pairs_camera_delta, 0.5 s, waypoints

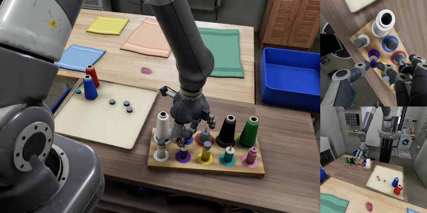R 79 96 893, -2 74 67, 68 -48 56, 16, tips 0 -21 176, 30 103 172, 0 18 178, -30 104 172. Base. Camera 1620, 0 -73 -68

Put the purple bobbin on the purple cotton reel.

position x=-1 y=+9 z=+8 grip=-15 thumb thumb_x=+0 thumb_y=+4 thumb_z=-1 index index_x=+0 index_y=+0 index_z=+0 middle middle_x=+0 middle_y=-6 middle_z=-2 ring ring_x=+0 ring_y=+0 ring_z=+0 | base forward=+0 left=+0 turn_left=+0.0
